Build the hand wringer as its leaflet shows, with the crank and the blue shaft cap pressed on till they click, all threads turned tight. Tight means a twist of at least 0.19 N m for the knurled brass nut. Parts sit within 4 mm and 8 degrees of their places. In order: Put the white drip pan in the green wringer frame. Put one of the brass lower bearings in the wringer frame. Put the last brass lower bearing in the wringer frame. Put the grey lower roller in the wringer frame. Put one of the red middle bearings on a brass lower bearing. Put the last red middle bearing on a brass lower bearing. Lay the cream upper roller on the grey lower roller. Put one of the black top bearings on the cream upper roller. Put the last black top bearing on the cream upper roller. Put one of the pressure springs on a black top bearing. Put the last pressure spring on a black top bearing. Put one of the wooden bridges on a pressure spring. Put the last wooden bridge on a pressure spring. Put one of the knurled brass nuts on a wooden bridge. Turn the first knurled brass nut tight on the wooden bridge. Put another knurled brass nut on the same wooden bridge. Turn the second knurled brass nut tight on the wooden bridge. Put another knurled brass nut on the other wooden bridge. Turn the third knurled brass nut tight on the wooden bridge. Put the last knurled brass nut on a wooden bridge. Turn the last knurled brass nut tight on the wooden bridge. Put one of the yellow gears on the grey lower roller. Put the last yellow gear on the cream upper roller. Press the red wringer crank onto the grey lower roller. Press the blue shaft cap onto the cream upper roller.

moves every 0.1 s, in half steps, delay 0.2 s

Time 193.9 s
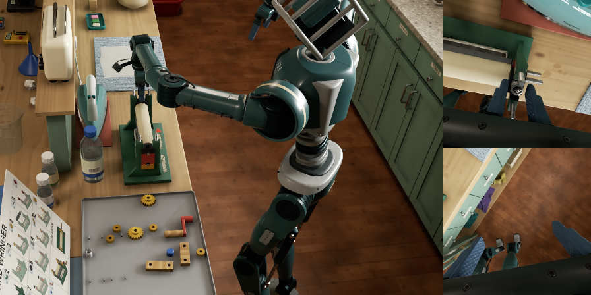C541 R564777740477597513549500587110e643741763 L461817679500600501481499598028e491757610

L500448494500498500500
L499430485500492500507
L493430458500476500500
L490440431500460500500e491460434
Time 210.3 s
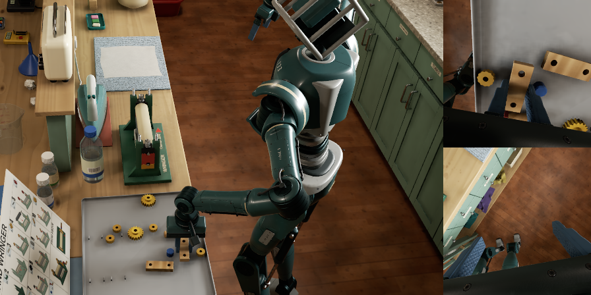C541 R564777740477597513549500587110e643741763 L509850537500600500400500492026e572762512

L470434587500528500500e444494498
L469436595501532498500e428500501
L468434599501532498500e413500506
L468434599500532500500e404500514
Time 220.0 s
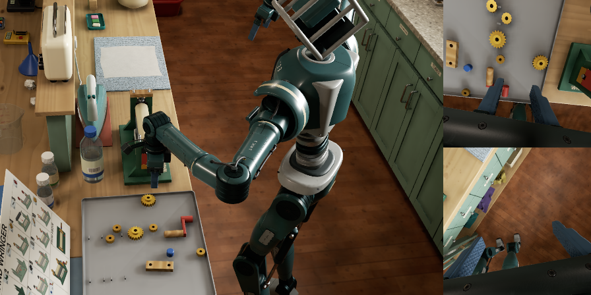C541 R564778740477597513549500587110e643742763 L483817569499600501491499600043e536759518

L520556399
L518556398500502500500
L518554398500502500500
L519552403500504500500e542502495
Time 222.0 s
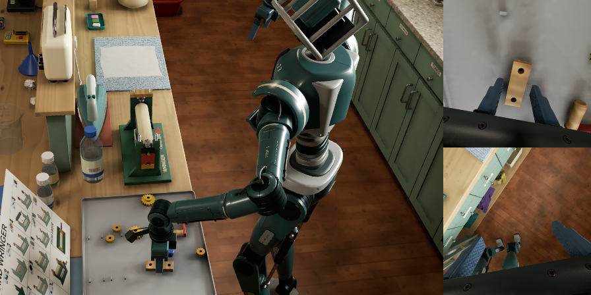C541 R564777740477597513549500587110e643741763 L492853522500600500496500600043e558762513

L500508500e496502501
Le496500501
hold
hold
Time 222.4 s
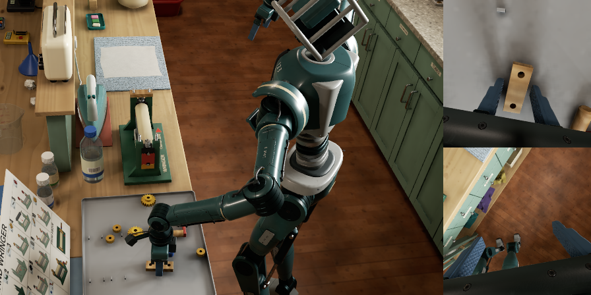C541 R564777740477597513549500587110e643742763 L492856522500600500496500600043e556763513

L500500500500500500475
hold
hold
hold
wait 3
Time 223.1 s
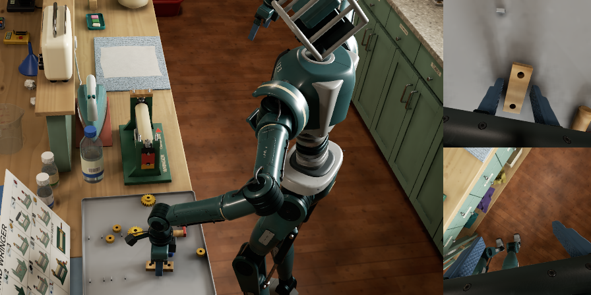C541 R564777740477597513549500587110e643742763 L492856522500600500496500600040e556762513

hold
hold
hold
L502492501
L502482501
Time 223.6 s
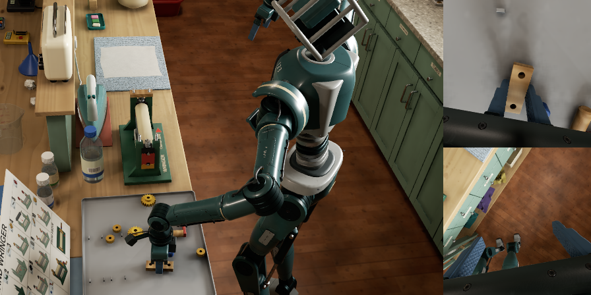C541 R564777740477597513549500587110e643742763 L492856522500600500496500600027e556762513

L499462508
L494444523500498500500e515500499
L489436549e509500499
L485436573500496500500e487498502
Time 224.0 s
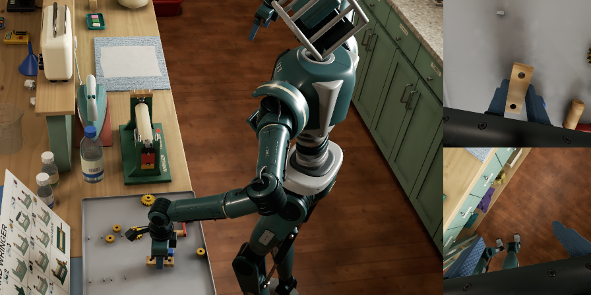C541 R564777740477597513549500587110e643742763 L492850524500600500496500600027e558761513

L481440591499496497500e472500503
L478442600501496498500
L479442605500494500500
L481442605500494500500
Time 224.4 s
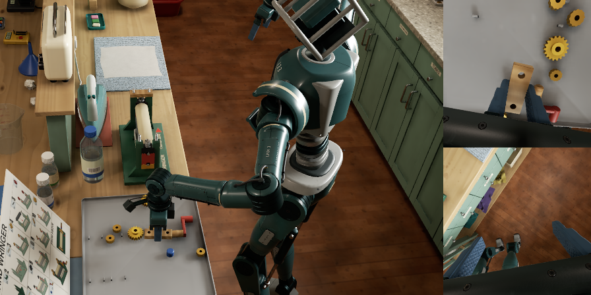C541 R564777740477597513549500587110e643742763 L488837541500600500493500600027e556761513

L479444605500496500500
L479444603500496500500
L479444603500496500500
L479442605503494499500
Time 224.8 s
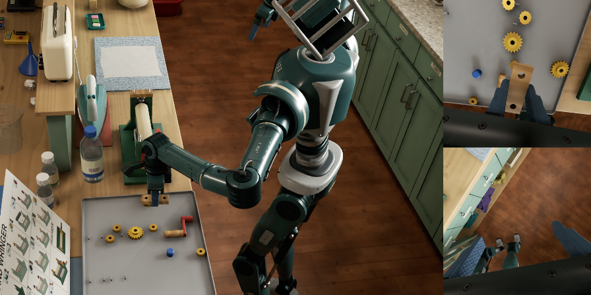C541 R564777740477597513549500587110e643742763 L483824564500600499489501599027e543760516

L479442605503494499500
L477444604500496500500
L477444604500496500500
L479444605500494500500e420470572
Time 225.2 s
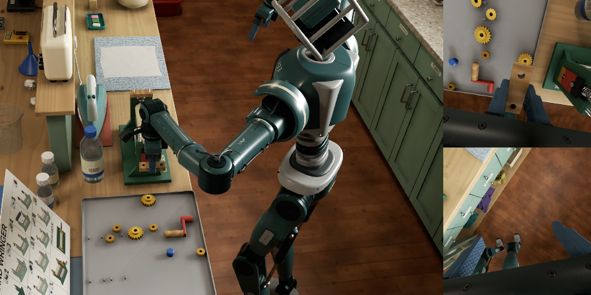C541 R564777740477597513549500587110e643742763 L479812587501600500485500599027e525757524

L481446599e430466573
L481450591502496501500e441468573
L485462569502496501500e459476558
L489474545e477480536
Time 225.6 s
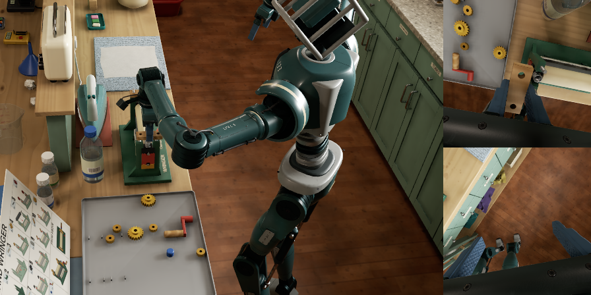C541 R564777740477597513549500587110e643741763 L474800609501600500482501598027e508751539

L495488520e490492518
L498496506
hold
hold
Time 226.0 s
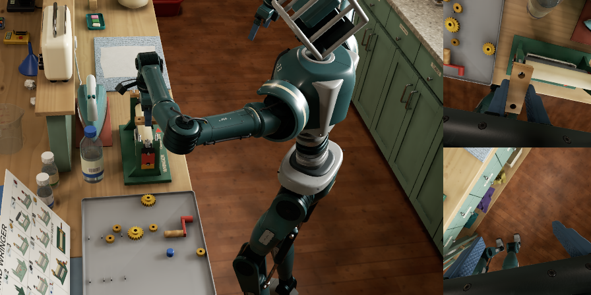C541 R564777740477597513549500587110e643742763 L472795617501600500480500598027e502747548

L502506501
L502514501499500502500
L502530501
L502540501501500503500
L500538500
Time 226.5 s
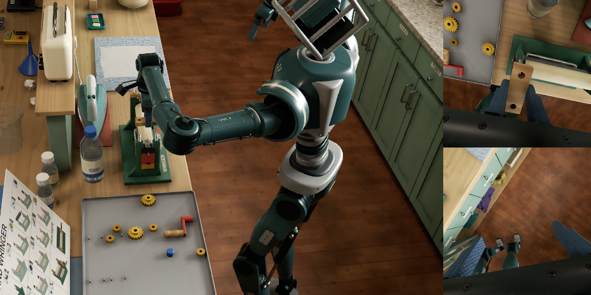C541 R564777740477597513549500587110e643741763 L473797617500600500480500598027e502748548

L500528500
L500514500
L500504500
hold
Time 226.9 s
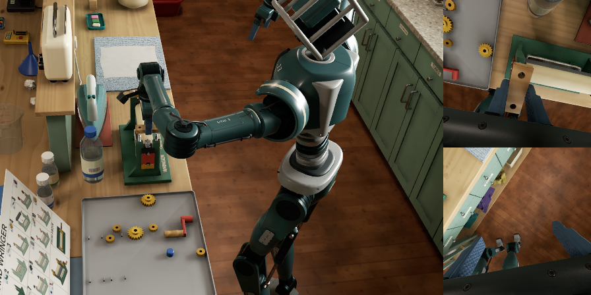C541 R564777740477597513549500587110e643741763 L473804617499600500480499598027e502750547

L500500500
hold
L500502500
L500506500
L500510500
L500512500
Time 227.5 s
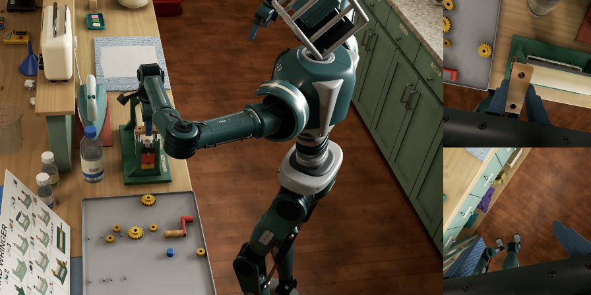C541 R564777740477597513549500587110e643741763 L473805618499600500480499598027e502751547

L500510500
L499510502
L499510502
L500510500
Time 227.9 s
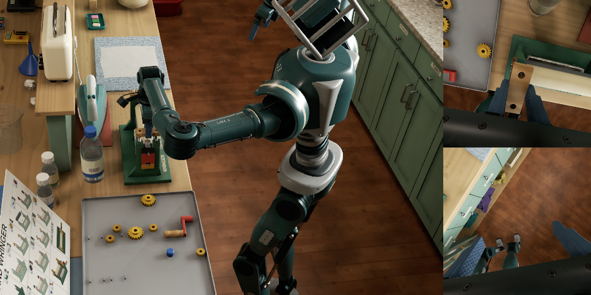C541 R564777740477597513549500587110e643741763 L473807617499600500480499598027e502751547

L500510500
L500512500
L500512500
L500510500
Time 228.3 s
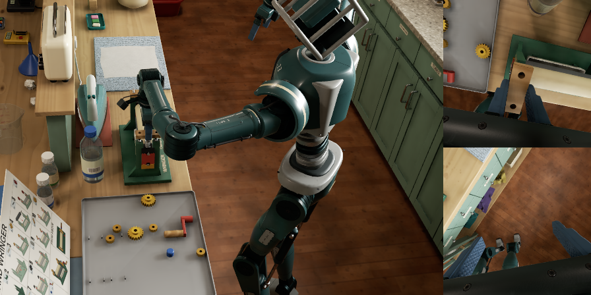C541 R564777740477597513549500587110e643741763 L473810618499600500480499598027e502752547

L500510500
L500510500
L500510500498500499500
L500512500
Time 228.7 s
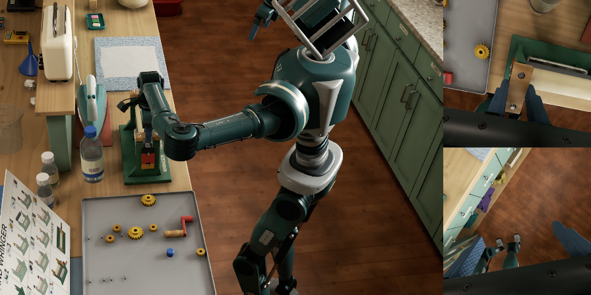C541 R564777740477597513549500587110e643741763 L473812618499600500480499598027e501753547

L500512500
L500510500
L500510500
L500500500
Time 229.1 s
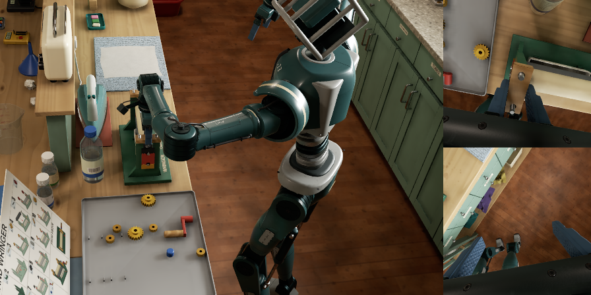C541 R564777740477597513549500587110e643741763 L473814618499600500480500598027e501753548

hold
hold
hold
hold
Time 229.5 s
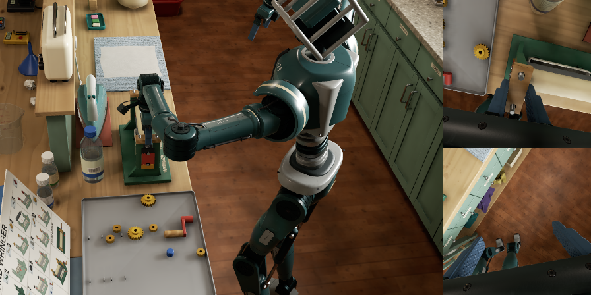C541 R564777740477597513549500587110e643742763 L473814618499600500480500598027e501753548

hold
L500500500500500500510
hold
hold
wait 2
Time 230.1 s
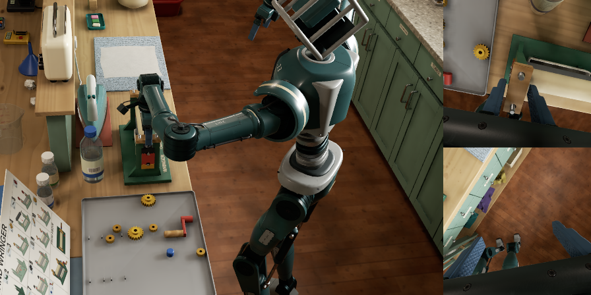C541 R564777740477597513549500587110e643741763 L473814618499600500480500598037e501753548

L498490499
L498476499500500500505
L501456496500494500500
L504440493500484500500
L514442477500464500500
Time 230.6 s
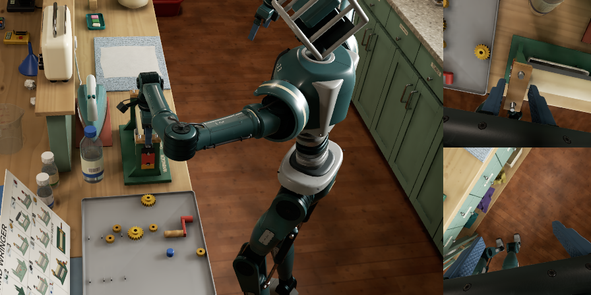C541 R564777740477597513549500587110e643741763 L472812617499600500480500598041e501753548

L528458457500444500500
L539478437502430501500
L545494425502424501500
L548508421501422498500
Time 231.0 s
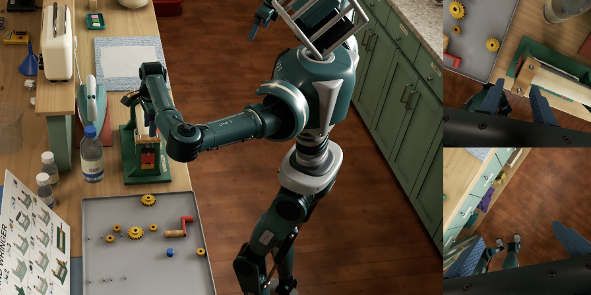C541 R564778741477597513549500587110e643741763 L476800613499600500456500590042e505751543

L548522423501420498500
L547534425500420500500
L544544426500420500500
L544548428501420498500
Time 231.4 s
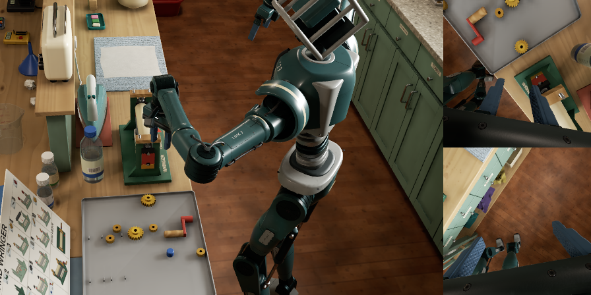C541 R564777740477597513549500587110e643741763 L486802596499600500414499551042e519755528

L542550432501420498500e590524459
L542550432500420500500e592524466
L542550432500420500500e594520473
L543550430500420500500e598514479
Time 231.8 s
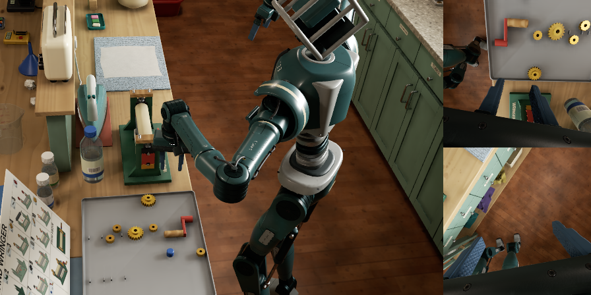C541 R564777740477597512549500587110e643742763 L495812580500600500400500493042e538759517

L541548430500420500500e598508485
L541548430500420500500e596506493
L541550431500422500500e594508498
L542550432500422500500e589508505
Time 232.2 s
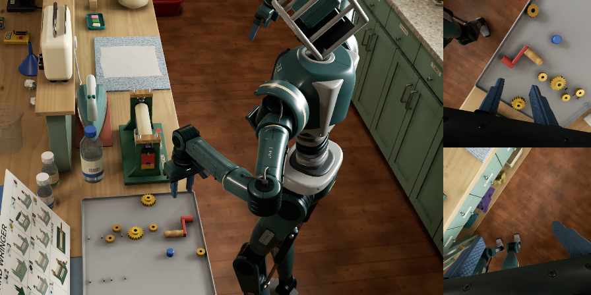C541 R564777740477597513549500587110e643741763 L504823565500600500422500437042e559763513

L543550430501420498500e586506508
L541548431501422498500e575500511
L537546435500426500500e556474509
L530536449500442500500e530456504
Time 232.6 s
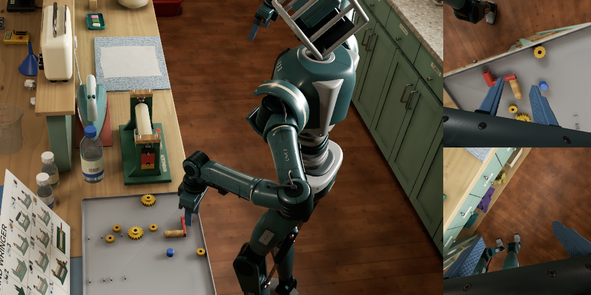C541 R564778740477597513549500587110e643741763 L514834549500600500471500404042e579764513

L521524465500460500500e510460501
L511514481500478500500e504476501
hold
hold
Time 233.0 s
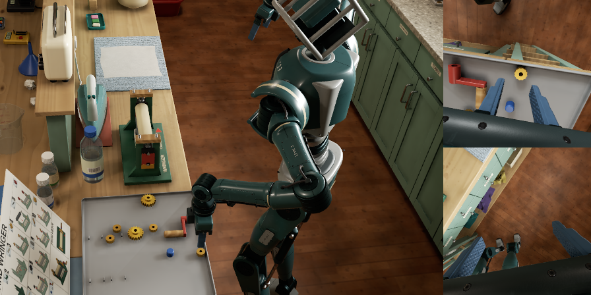C541 R564777740477597513549500587110e643741763 L521842538500600500515500401042e586758515

hold
L499510502500500500500
L499522502e480490495
L500536500e473486493
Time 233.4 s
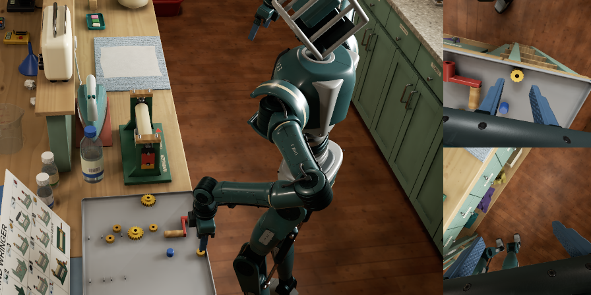C541 R564777740477597513549500587110e643741763 L521842537500600500519500402042e587757515

L502546501e470500494
L502546501e477508494
L500538500e483510494
L500524500
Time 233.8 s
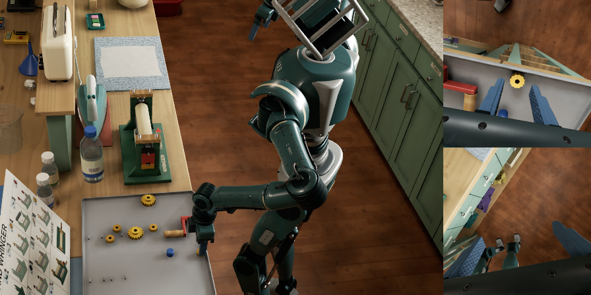C541 R564778740477597513549500587110e643742763 L521850537500600500519500402042e582756513

L499514502
hold
hold
hold
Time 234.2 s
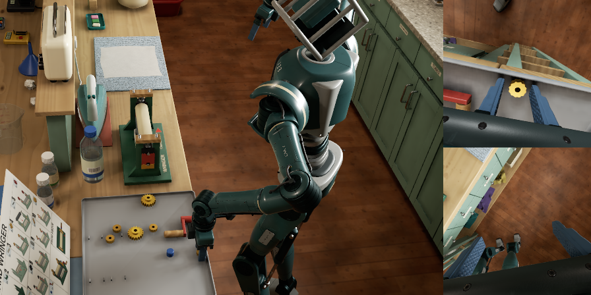C541 R564777740477597513549500587110e643742763 L522856537500600500519500402042e579757513

L500500500500500500472
hold
hold
hold
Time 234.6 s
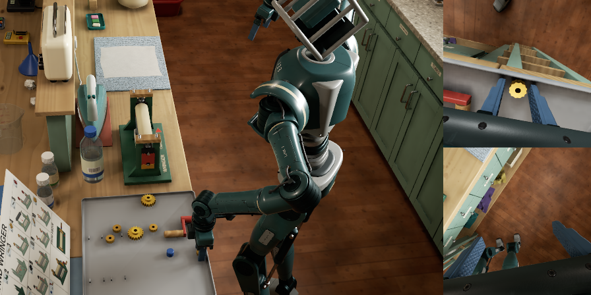C541 R564777740477597513549500587110e643742763 L522856537500600500519500402034e578758513

hold
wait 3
L500492500
L500482500
L498464506
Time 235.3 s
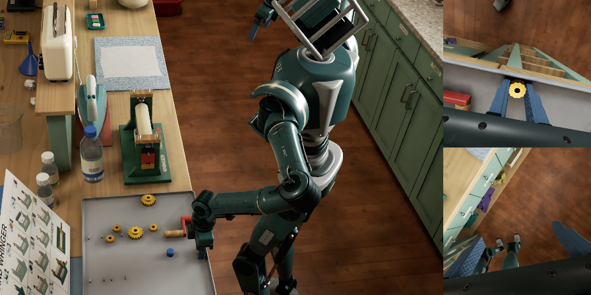C541 R564777740477597513549500587110e643742763 L522856537500600500519500402024e578758513

L493448519
L482438540e498494499
L470434562e475506498
L463436578498500499500e448510493
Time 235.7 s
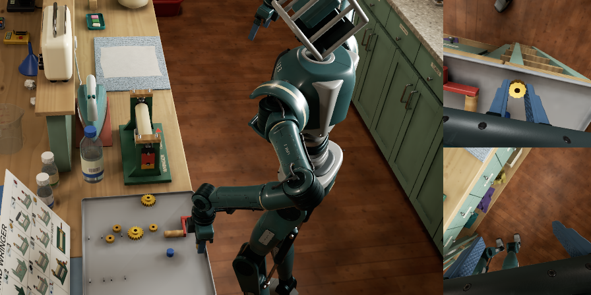C541 R564777740477597513549500587110e643742763 L521848539500600500519500402024e580755513

L459440588e425512491
L456442591e408514496
L455442593e398516503
L456442591
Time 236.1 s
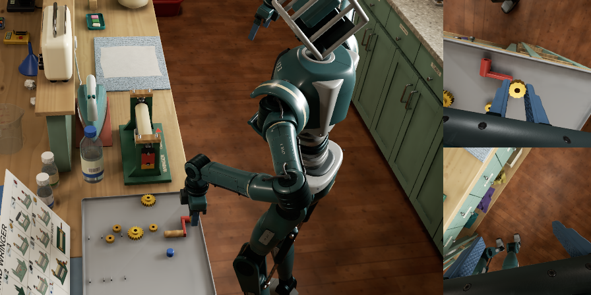C541 R564777740477597513549500587110e643741763 L513834555500600500519500402024e570756512

L456442591
L456442591
L454440590
L454440592499500502500
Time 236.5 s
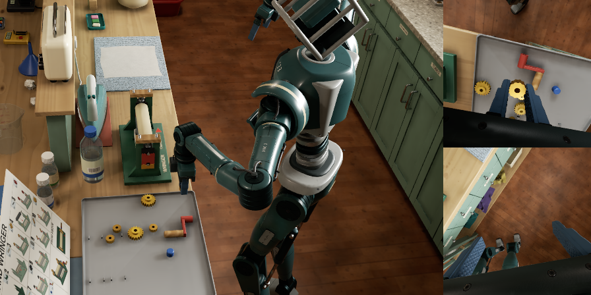C541 R564777740477597513549500587110e643742763 L503822575500600500519500402024e547759514

L455442593
L455442593
L454444592e413470576
L453452594e419472582
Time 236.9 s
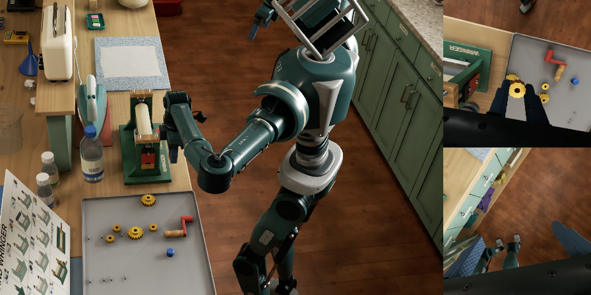C541 R564777740477597513549500587110e643741763 L493809595500600499519499402024e522756526

L452460596e428474587
L452476602e434480594
L449488605502500501500e443484599
L448498607e452484604
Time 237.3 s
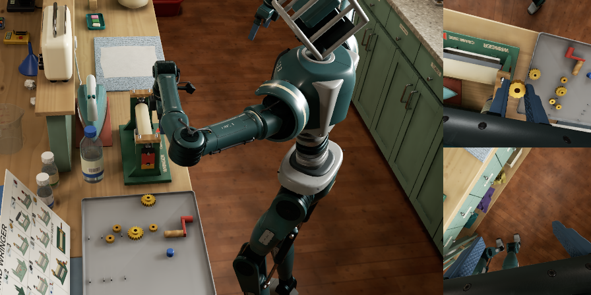C541 R564777740477597513549500587110e643741763 L483798616500600499519499402024e504751544

L446500606502500501500
L446500606
L447506604
L447514604
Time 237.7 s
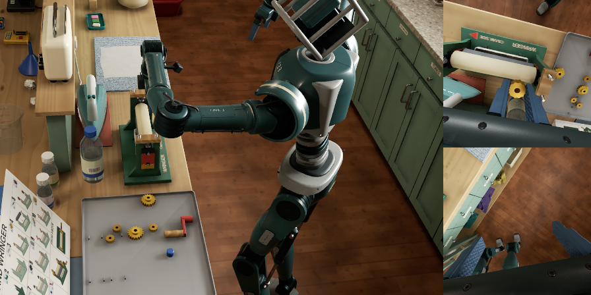C541 R564777740477597513549500587110e643742763 L472796639500600499519499402024e493747567

L448522603
L449528599502500501500
L454530590
L466526567
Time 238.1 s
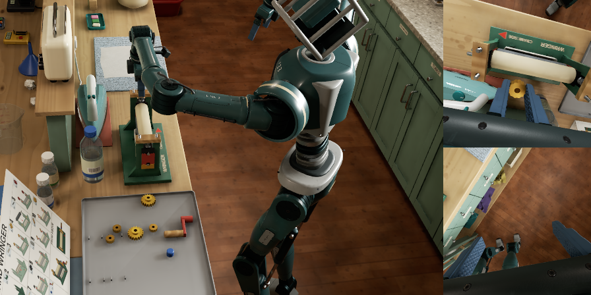C541 R564777740477597513549500587110e643742763 L461799662500600499520499402024e489748592

L477518541
L486510516
hold
hold
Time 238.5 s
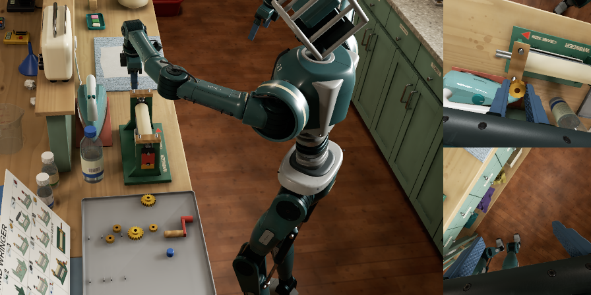C541 R564777741477597513549500587110e643742763 L454804677500600500519500402024e492751612

hold
L500502500
L500504500
L501506498497500501500
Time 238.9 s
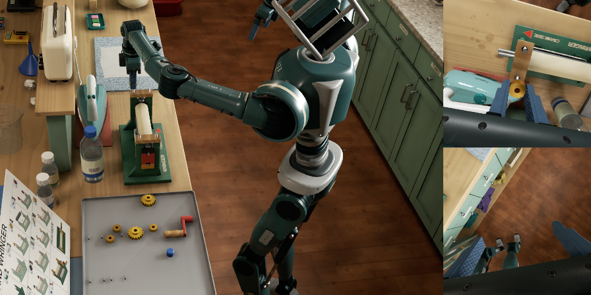C541 R564777740477597513549500587110e643742763 L454804677500600500520500402024e492751612

L501508498
L500510500
L500512500
L500512500
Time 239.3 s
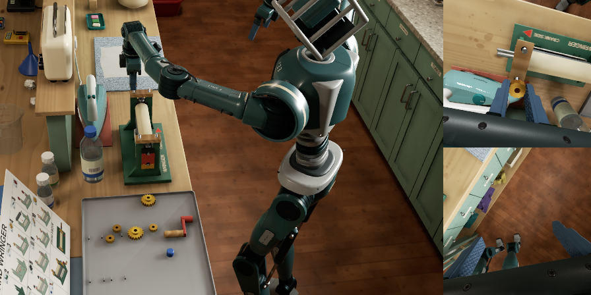C541 R564777740477597513549500587110e643742763 L454805677499600499519499402024e492751612

L500512500
L500512500
L500512500
L500510500
